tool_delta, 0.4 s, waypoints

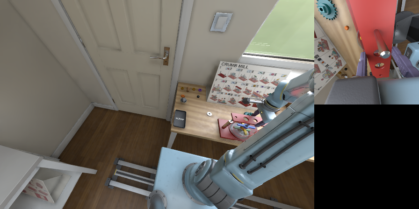R 533 498 293, 1 100 0, -22 1 -98, 51. Base. Camera 660, 0 80 60, 100 0 0

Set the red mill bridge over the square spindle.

R500501524500501500490 B500500500
